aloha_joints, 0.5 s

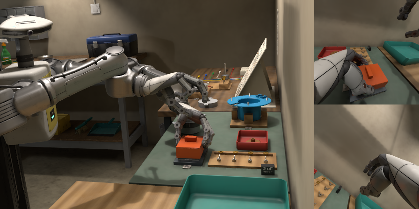R joints 6 99 13 117 -146 59 -115, 609 -536 209, 62 -34 -71, 68 -23 70, 43, tips 14 21 134, 26 80 135, 7 81 136, -11 44 71. L joints 96 -1 -80 43 -78 31 -129, 613 -413 53, -27 -62 -74, -92 39 1, 67, tips 12 -9 134, 25 -92 135, 6 -93 136, -11 -93 131. Torso joints 531. Camera 399 -1540 496, 10 96 -26, 99 -12 -8
[1.679, -0.021, -1.403, 0.746, -1.365, 0.535, -2.256, 0.65, 0.012, -0.009, 0.134, 0.025, -0.092, 0.135, 0.006, -0.093, 0.136, -0.011, -0.093, 0.131, 0.100, 1.723, 0.221, 2.045, -2.554, 1.027, -2.001, 0.42, 0.014, 0.021, 0.134, 0.026, 0.080, 0.135, 0.007, 0.081, 0.136, -0.011, 0.044, 0.071, 0.531]

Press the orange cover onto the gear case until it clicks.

[1.662, -0.041, -1.476, 0.720, -1.288, 0.482, -2.299, 0.51, 0.016, -0.061, 0.120, 0.023, -0.061, 0.129, 0.006, -0.077, 0.133, -0.010, -0.086, 0.131, 0.114, 1.719, 0.203, 2.040, -2.558, 1.023, -2.003, 0.42, 0.014, 0.021, 0.134, 0.026, 0.080, 0.135, 0.007, 0.081, 0.136, -0.011, 0.044, 0.072, 0.531]
